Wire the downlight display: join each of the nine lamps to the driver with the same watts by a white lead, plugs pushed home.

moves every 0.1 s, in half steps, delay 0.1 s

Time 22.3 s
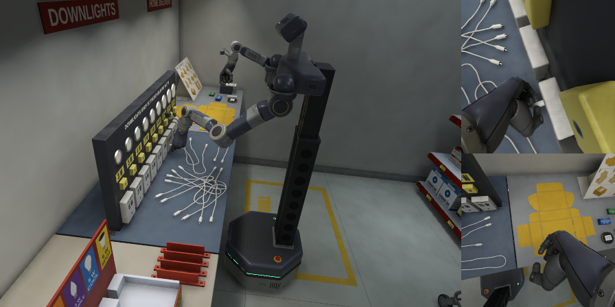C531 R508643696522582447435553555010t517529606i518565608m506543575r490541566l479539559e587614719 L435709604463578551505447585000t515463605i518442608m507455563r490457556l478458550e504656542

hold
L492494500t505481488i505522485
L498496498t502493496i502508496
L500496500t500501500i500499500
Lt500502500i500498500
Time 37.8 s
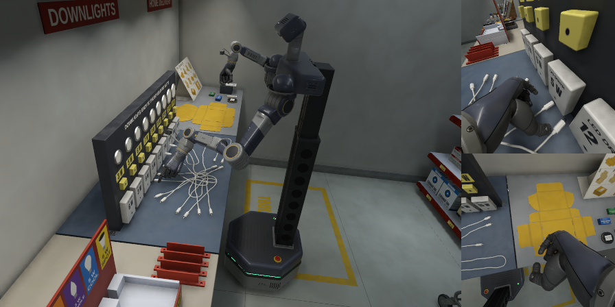C531 R508643696522582447435553555010t517529606i518565608m506543575r490541566l479539559e587614719 L436709532453588507514500599049t515497624i515410625m506457574r490459566l478461560e521659503

L494504498t501488485i501512483
L492506498t501489484i501509487
L492506498498502500500t501490489i501509496
L492506498t501490495i501510499
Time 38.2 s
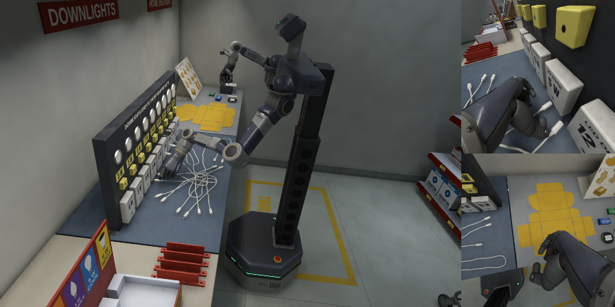C531 R508643696522582447435553555010t517529606i518565608m506543575r490541566l479539559e587614719 L434710532453588507515500599027t516483608i516426608m506457574r490459566l478461560e520659504

L492506498t501490499i501505500
L492506498t501491499i501505500
L492506496t499502499i500503499
L492506498t500495497i502512495m500500498r500500498l501499498
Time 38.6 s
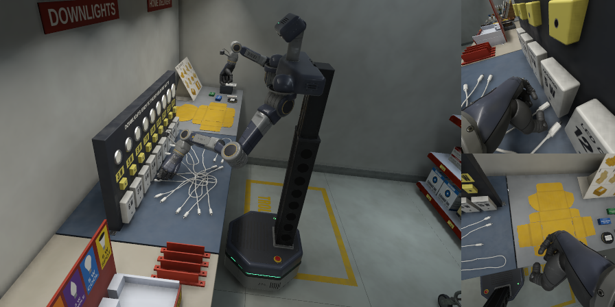C531 R508643696522582447435553555010t517529606i518565608m506543575r490541566l479539559e587614719 L432712532453588506515501599013t517473606i517433608m506457574r490459566l478461560e519659505

L492506498t500501500i500502500m500500501r500500501l501500500
L492506498t501499501m500500501r500500501
L492508498500502500500t501500500i500500501
L494510498t501489496i502510495m500500498r500500498l500499498
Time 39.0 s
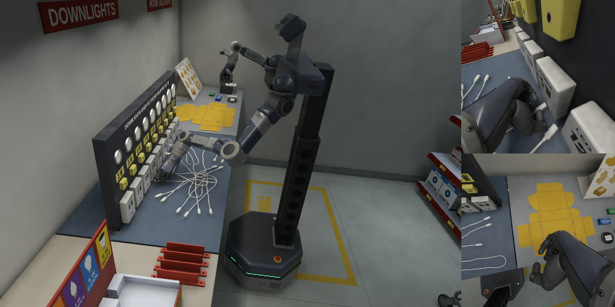C531 R508643696522582447435553555010t517529606i518565608m506543575r490541566l479539559e587614719 L430714532454588507516501599011t518473606i518437607m506457574r490459566l479461560e517658506

L496518498t500499500i500498500m500499500r500501500l500499500
L500524498i499495502m500500501r500500501
L502524500r500500501l500500501e498500506
L502518498
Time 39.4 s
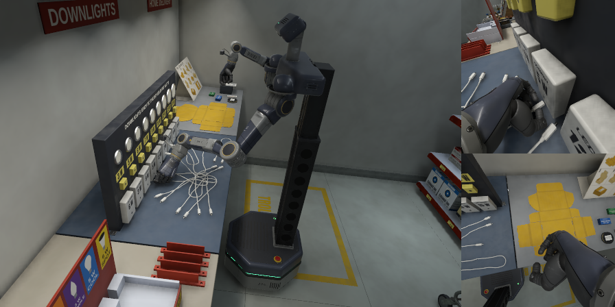C531 R508643696522582447435553555010t517529606i518565608m506543575r490541566l479539559e587614719 L429719532454588507516501599010t518471606i518436607m506457574r490460566l479460560e517659508

L500508498
hold
Lt500500501
hold
Lt500497501i500504500
Lt500495500i500505500
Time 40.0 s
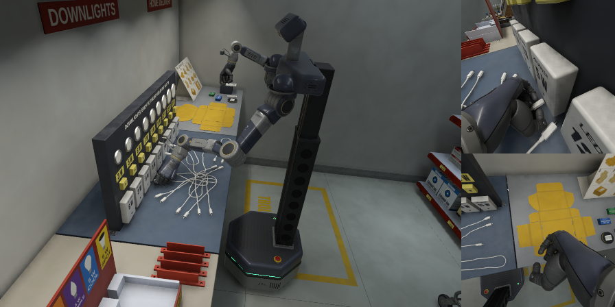C531 R508643696522582447435553555010t517529606i518565608m506543575r490541566l479539559e587614719 L429719532454588507516501599010t518471606i518435608m506457575r490460566l479461560e517659508

hold
Li501505500
Li501505500
Lt500499499i501504498
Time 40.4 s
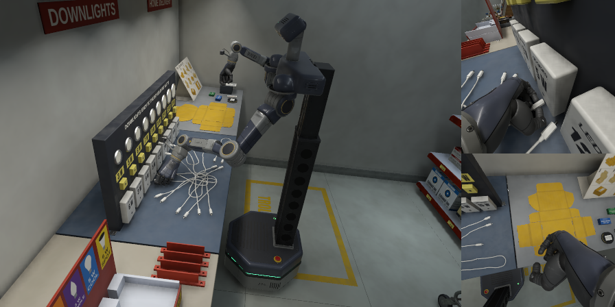C531 R508643696522582447435553555010t517529606i518565608m506543575r490541566l479539559e587614719 L429719532454588507516501599003t518467606i518441608m506457574r490460566l479461560e517659508

Lt501487493i502512492m500500497r500500498l500500498
Lt502478486i504519485r500500497
L504498498t502483490i503515490m500500497r500500497l501500497
L508484498t502486494i503514493m500500497r500500497
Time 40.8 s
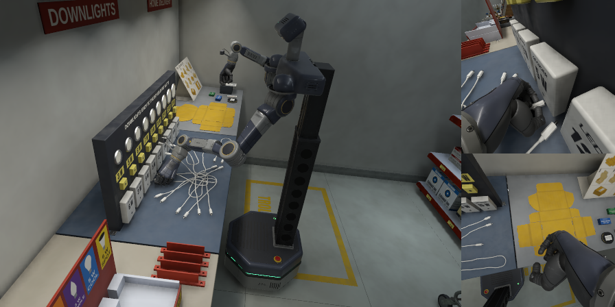C531 R508643696522582447435553555010t517529606i518565608m506543575r490541566l479539559e587614719 L429720532454588507516501599000t517464604i519443606m506457572r490460564l478460558e517659508

L514468496502500500500t502490496i502511495m500500497r500500497l501499498
L522452496506500500500m500500497r500500497l500500498
L530444496510498498500t502489494i502512493m500500497r500500497l500500498e518494470
L534452497518498496500e523496468
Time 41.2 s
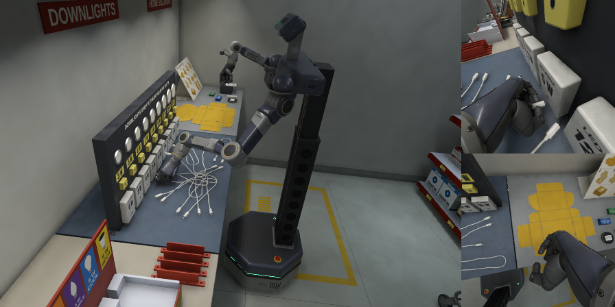C531 R508643696523582447435553555010t517529606i518565608m506543575r490541566l479539559e587614719 L433712531454588509516498599000t517464606i520442608m506457568r490460560l479460555e520659503

L532470497526496494500t503486492i502515490m500500497r500499497l500499498e530504472
L530484498534496495500t503487493i503514491m500500497l500499498e538512479
L530492500538496495500t503489494i503512493l500499498e542514481
L530494498538496495500m500499498r500499499l500499498
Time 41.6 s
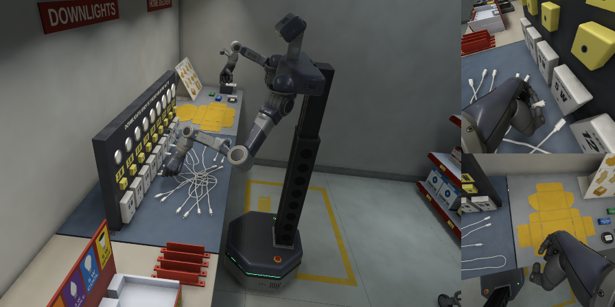C531 R508643696522582447435553555010t517529606i518565608m506543575r490541566l479539559e587614719 L439706532457586527512476596000t518464605i518443608m506457564r490459557l478459552e529660497

L528494498538496495500
L516500498532496497500
L500508500526498496500m500499500r499499499
L480516502516498498500
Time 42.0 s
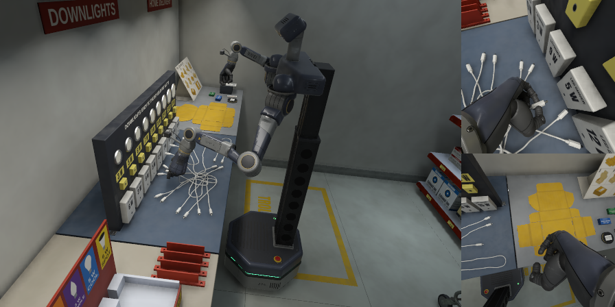C531 R508643696522582447435553555010t517529606i518565608m506543575r490541566l479539559e587614719 L443705533458578547508452587000t518464605i518443608m506456563r490458557l478458551e536664496

L466520503e474490508
L468518501502500500500
L478512500t502488494i503513492r500499500
L490506500
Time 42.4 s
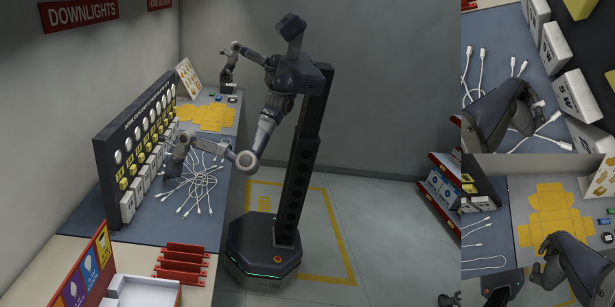C531 R508643696523582447435553555010t517529606i518565608m506543575r490541566l479539559e587614719 L437709534459576551508447585001t518464605i518443608m506455563r490458556l478458551e531662498

Lt502489495i503512493
hold
hold
L490498498500504500500
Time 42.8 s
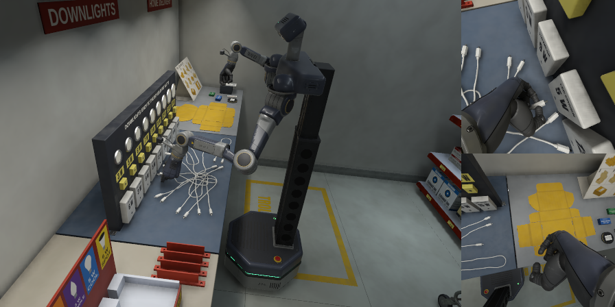C531 R508643696522582447435553555010t517529606i518565608m506543575r490541566l479539559e587614719 L436710534459576551508447585001t518464605i518443608m506455563r490457556l478458551e531662498

L478498498500508500500
L478498498500506502500
L486498498
L492498500
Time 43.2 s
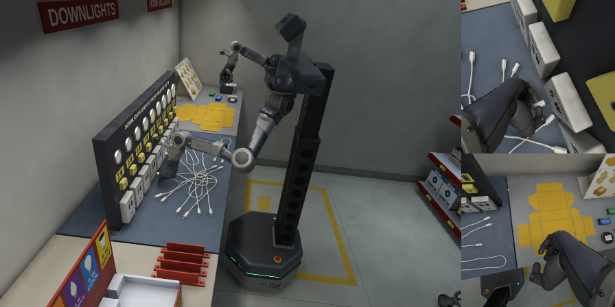C531 R508643696522582447435553555010t517529606i518565608m506543575r490541566l479539559e587614719 L432710534460575552511447584001t518464606i519443608m506455563r490457556l478458551e527661499

L494498500
L496496500
L496496500t502486493i503514491
L494498498t503484490i504517488
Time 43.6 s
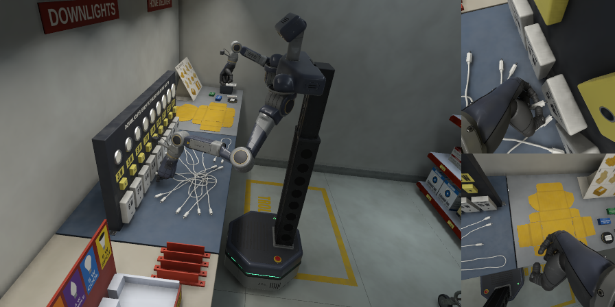C531 R508643696522582447435553555010t517529606i518565608m506543575r490541566l479539559e587614719 L431710534460575552511447584001t518464606i518443608m506455563r490457556l478458551e526660499

L494498498500502500500t503481488i504519486
L494498500t504479486i505521484
L494498502t505476485i506523482
L494496504t505476484i506524481
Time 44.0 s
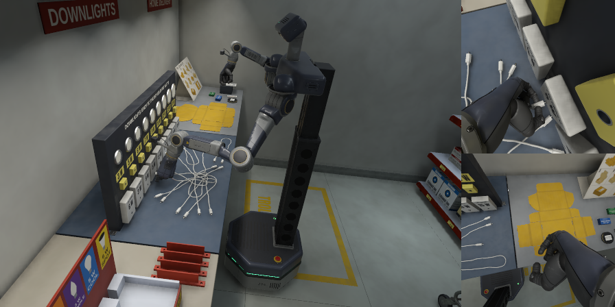C531 R508643696522582447435553555010t517529606i518565608m506543575r490541566l479539559e587614719 L430710534461576553512447584000t517464605i518443608m506455563r490457556l478458551e526660499

L492494506
L490492506
L488490504
L482490504
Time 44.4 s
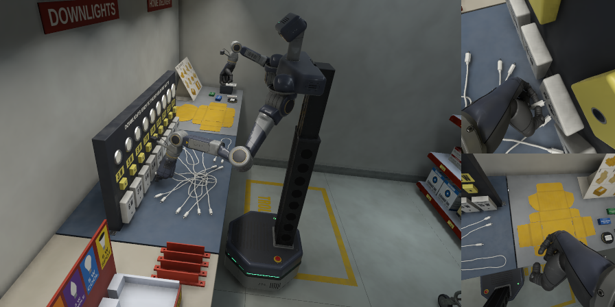C531 R508643695522582447435553555010t517529606i518565608m506543575r490541566l479539559e587614719 L430710534461576552511447584000t517463605i518442608m506455563r490457556l478458551e525660500

L478490504
L478490508
L480490510t505476483
L480488512
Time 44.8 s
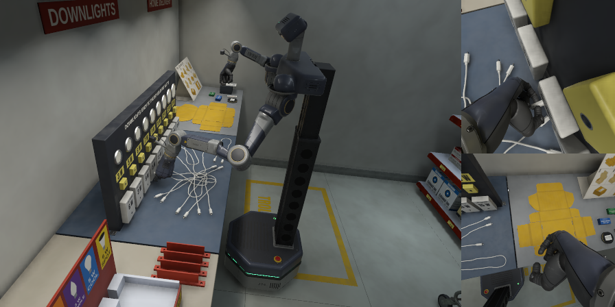C531 R508643695522582447435553555010t517529606i518565608m506543575r490541566l479539559e587614719 L429710534462576552510447584000t516463605i518442608m506455563r490457556l478458551e523659501

L482488512
L486490510
L488490508e492492496
hold
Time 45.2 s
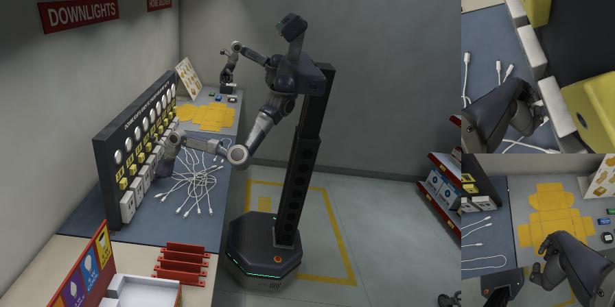C531 R508643695522582447435553555010t517529606i518565608m506543575r490541566l479539559e587614719 L428709534461576552510447584000t516462604i518441608m506455563r490457556l478458551e523659500

L488490508
hold
hold
L494494504t503488493i503515492
L498498502t499500500i500501500
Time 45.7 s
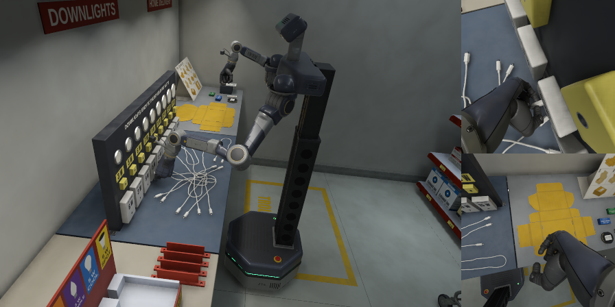C531 R508643695522582447435553555010t517529606i518565608m506543575r490541566l479539559e587614719 L428709534461576552510447584000t516463605i518441608m506455563r490457556l478458551e523659500

L500498502t500501500i500499500
Lt500502500i500497500
Lt501504500i500497499
L502498500500500500500t500506501i499496499m500501503r500501502l500501501
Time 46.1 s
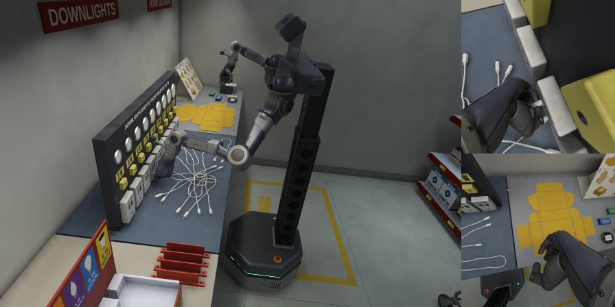C531 R508643696522582447435553555010t517529606i518565608m506543575r490541566l479539559e587614719 L428709535461576553512447584004t516465604i518438608m506455563r490457556l478458551e524659500

L506488496t501505501i499496499m500501507r500500504l501503503
L514478490t501503501m500502507r500501504l501502505
L538474479500498498500i500499500m500500506r500503504
L560474471498498498500t501501501i500501501m500500504r500502504l500500502e544508473
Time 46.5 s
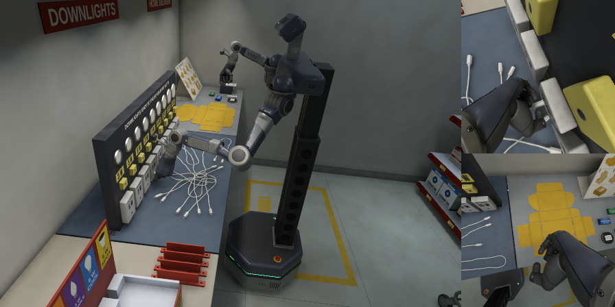C531 R508643696522582447435553555010t517529606i518565608m506543575r490541566l479539559e587614719 L432706533461576552511447584010t517470606i517434607m506457571r490459561l479461555e527659498

L563478469492494500500m500500503r500501505l500500502e546508475
L553484469488490500500i500501500m500500502r500499503
L533490469482484500500r500500502l500500502
L513492466474480502500r500500501
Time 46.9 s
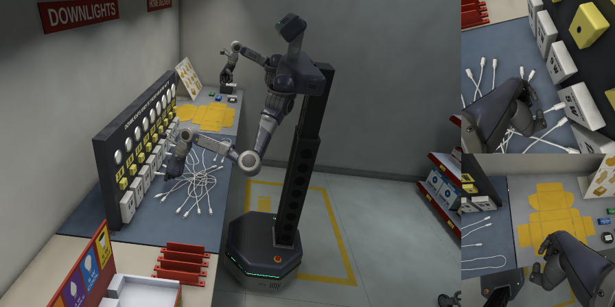C531 R508643696522582447435553555010t517529606i518565608m506543575r490541566l479539559e587614719 L442702525457580542504455589010t517471606i517435608m506457574r490460565l478461557e535661494

L501492466470478502500l501500502
L499492466470476500500
L501494464472476500500e468484505
L501496464472478498500
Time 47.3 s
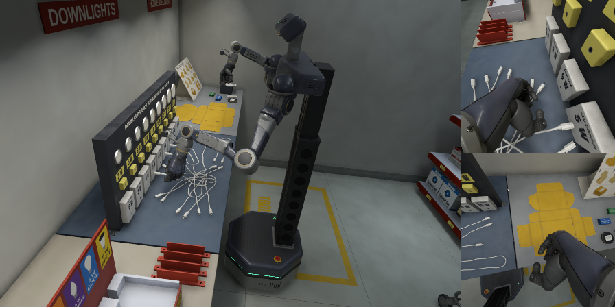C531 R508643696522582447435553555010t517529606i518565608m506543575r490541566l479539559e587614719 L442701517452586516488476596010t517471606i517435608m506457574r490460566l479461559e529659495

L501502466472478496500
L500512470474480496500
L500524474480484498500
L500532480484488498500
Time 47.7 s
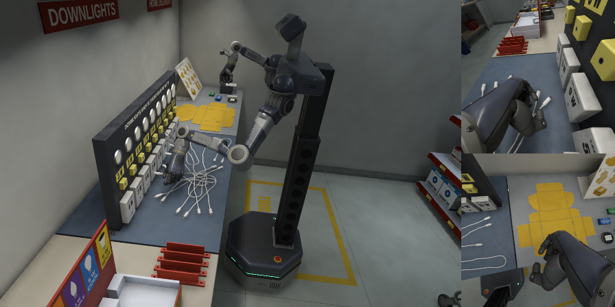C531 R508643696522582447435553555010t517529606i518565608m506543575r490541566l479539559e587614719 L442704509454588492473495596010t517471606i517435608m506457574r490460566l479461559e524658498

L500530488490492498500
L502524492494496498500
hold
L502504498
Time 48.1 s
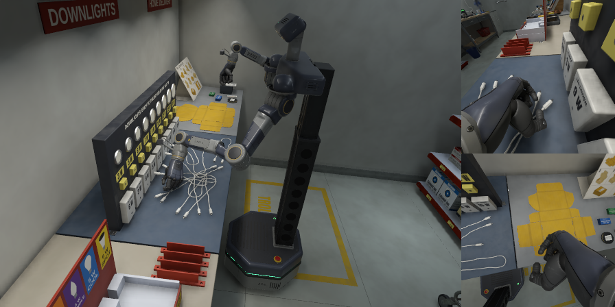C531 R508643696522582447435553555010t517529606i518565608m506543575r490541566l479539559e587614719 L442709507455588485470500595010t517471606i517435608m506457574r490460566l479461559e522659501

hold
hold
L496506494500498500500
L488514488500496500500
L482524484e484492510
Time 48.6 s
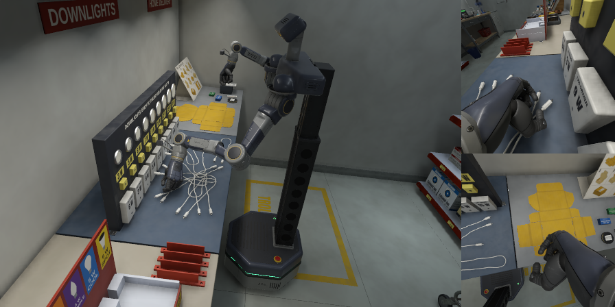C531 R508643696522582447435553555010t517529606i518565608m506543575r490541566l479539559e587614719 L440711506456588485468500595010t517471606i517435608m506457574r490460566l479461559e521659502

L480530482502496500500e482492512
L486532486
L494530494
L500522498
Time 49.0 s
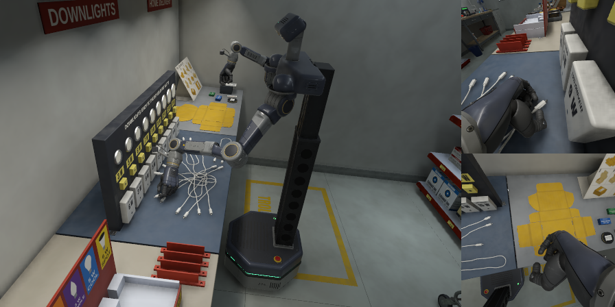C531 R508643696522582447435553555010t517529606i518565608m506543575r490541566l479539559e587614719 L437718503456589485467500594010t517471606i518435608m506457574r490460566l479461559e519658504

L502514498
L504512498
hold
Lm500500501
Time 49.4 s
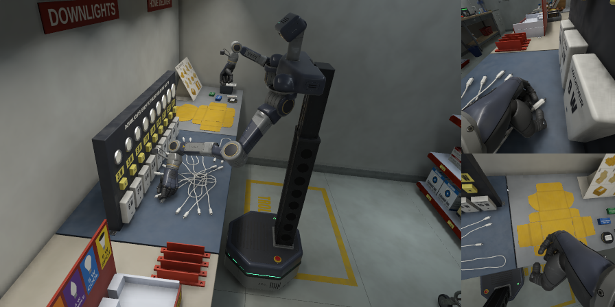C531 R508643696522582447435553555010t517529606i518565608m506543575r490541566l479539559e587614719 L437718503456588484467501594010t517471606i518436607m506457574r490460566l479461559e518658505

hold
Li499499501
L504510498i499498501m500499501
L504504498
L502498500
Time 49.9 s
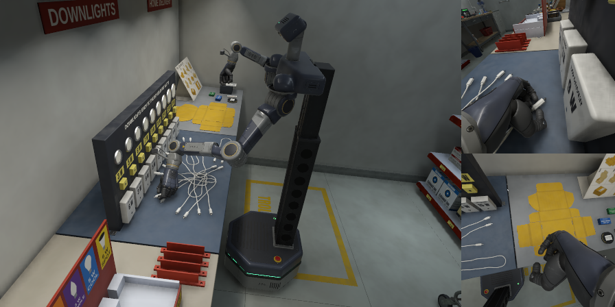C531 R508643696522582447435553555010t517529606i518565608m506543575r490541566l479539559e587614719 L436718503456588484467501594010t517471606i518435608m506457574r490460566l479461559e518658505

L500498504
L496498508
L496498512500500502500i500501500
L496500512i500501499m500500499
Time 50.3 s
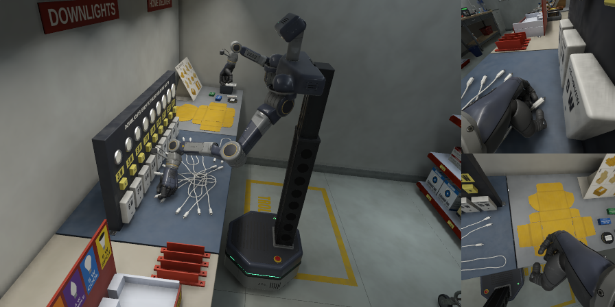C531 R508643696522582447435553555010t517529606i518565608m506543575r490541566l479539559e587614719 L436718505456589484467500594011t517471606i517434608m506456575r490460566l479461559e517658506

L498506506
L500510502
L502510498
hold
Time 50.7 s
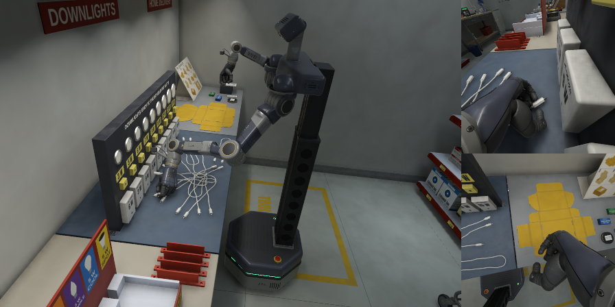C531 R508643696522582447435553555010t517529606i518565608m506543575r490541566l479539559e587614719 L435719506456588484467501594010t517471606i517435608m506456574r490460566l479461559e517658508

Lm500500501
hold
Lt500496500i500504500
Lt500495500
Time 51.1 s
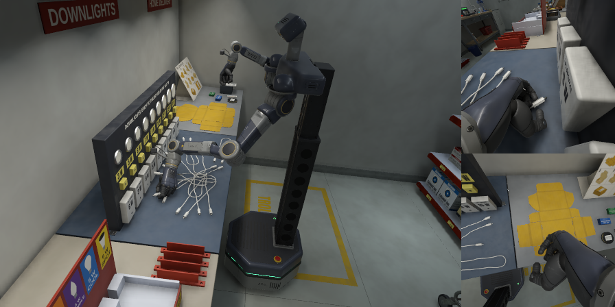C531 R508643696522582447435553555010t517529606i518565608m506543575r490541566l479539559e587614719 L435719506456588484467500594010t517471606i517435608m506457574r490460566l479461559e517658508

Li501505500
Li501505500
Li501505500
Li499500500
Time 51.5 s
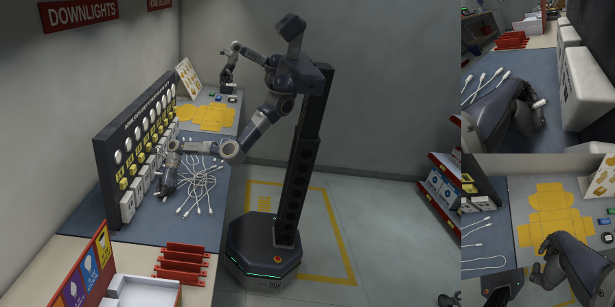C531 R508643696522582447435553555010t517529606i518565608m506543575r490541566l479539559e587614719 L435719506456588484467500594003t518466606i518440608m506457574r490460566l479461559e517658508

Lt501492495i502510494m500500499r500500499l500500499
Lt502481488i504519487m500500497r500500497l500500497
Lt504474482i506525481m500500497
L504494498502504500500m500500497r500500497l501500497
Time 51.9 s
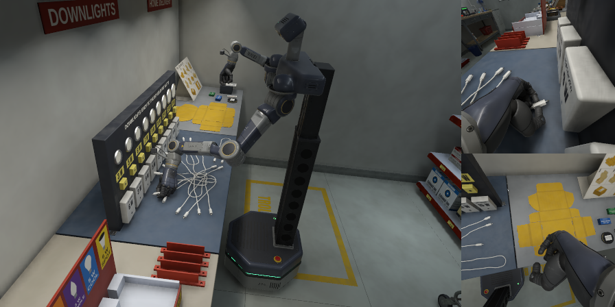C531 R508643696522582447435553555010t517529606i518565608m506543575r490541566l479539559e587614719 L435720506456588484467500594000t517464605i519443607m506457572r490460564l479461557e517658508

L506486500504510502500m500500497r500500497
L506480500508516504500t504476484i506524482m500500497r500500497l501499498
L508478498514518504500t503480487i505521486m500500497r500500497l500500498e531498461
L506480500522520504500t503484491i504517490m500500497l500500498
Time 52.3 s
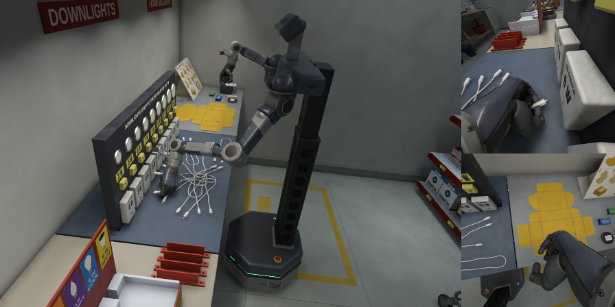C531 R508643696522582447435553555010t517529606i518565608m506543575r490541566l479539559e587614719 L436717506454588492475496597000t517464605i518443608m506457568r490460561l479460555e522659501

L504482500528520504500t502488493i503513492m500500497r500499497l500500498
L504486502530520502500m500500497l500499498
L502488502530520502500i503513492m500500497r500499497
L500488502532520503500
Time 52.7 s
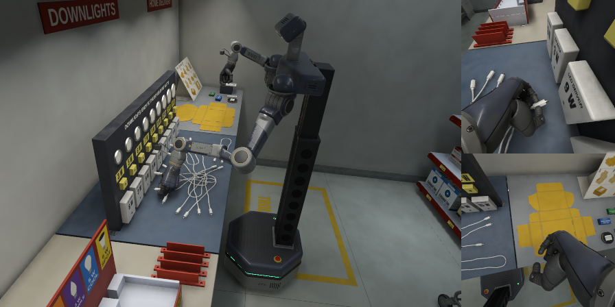C531 R508643696522582447435553555010t517529606i518565608m506543575r490541566l479539559e587614719 L436713508452586517490475596000t518464606i518443608m506457564r490459558l479460552e531660495

L498488502532520501500m500499499r499499499l500499499
L494488502530518500500e512490484
L490490502526516500500
L492492500518512498500m500499500r500499499
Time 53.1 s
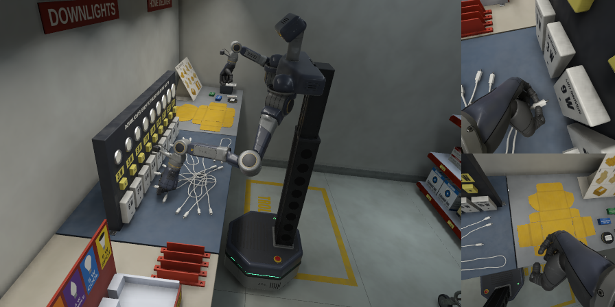C531 R508643696522582447435553555010t517529606i518565608m506543575r490541566l479539559e587614719 L435711510456579542503454589000t518464606i518443608m506456563r490458556l478459551e535659492

L496496500512508498500
L498496500506504500500
hold
hold
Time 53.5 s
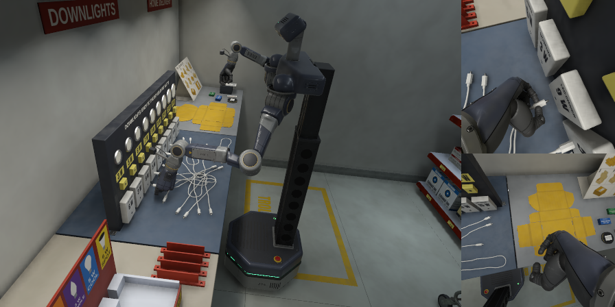C531 R508643696522582447435553555010t517529606i518565608m506543575r490541566l479539559e587614719 L434710510459576551507447585000t518464606i518443608m506455563r490457556l478459551e534658491

hold
L498500500500504498500
L492500500500508494500
L488498498500510494500
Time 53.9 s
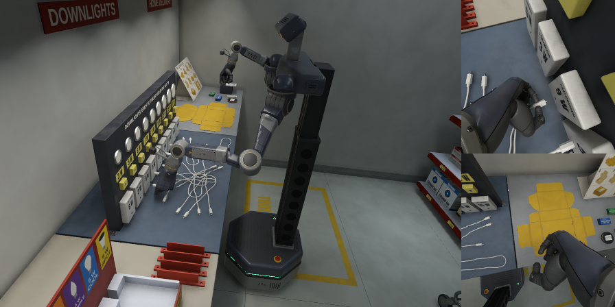C531 R508643696522582447435553555010t517529606i518565608m506543575r490541566l479539559e587614719 L434710510461576552508447584000t518464606i518443608m506455563r490457556l478459551e533657491

L490496498500508494500
L490498500500506496500
L490498500
L492498500
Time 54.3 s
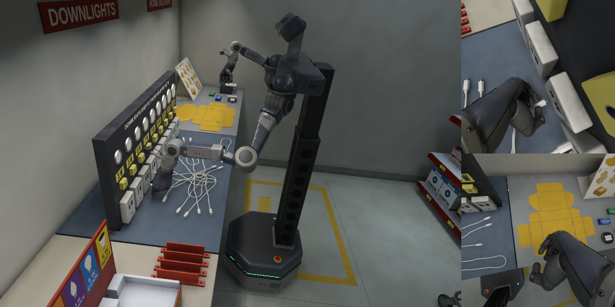C531 R508643696522582447435553555010t517529606i518565608m506543575r490541566l479539559e587614719 L431710510467578554511447584000t518464606i518443608m506455563r490457556l478459551e529655492

L494496500
L496496500
L496496500t502486493i503514492
L494498498t503484491i504517490
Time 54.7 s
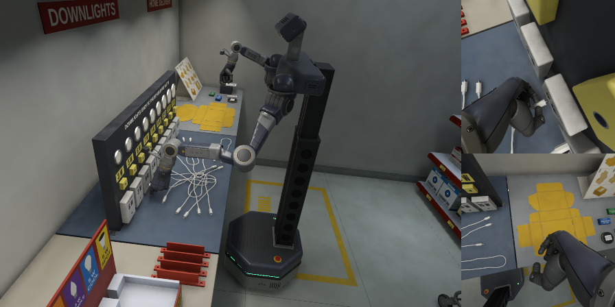C531 R508643696522582447435553555010t517529606i518565608m506543575r490541566l479539559e587614719 L430710510467578554510447584000t517464605i518443608m506455563r490457556l478459551e528654492

Lt503481489i504519487
L496500500t504479486i505521485
L494500504t504476484i505523482
L494498506t505474482i506525480
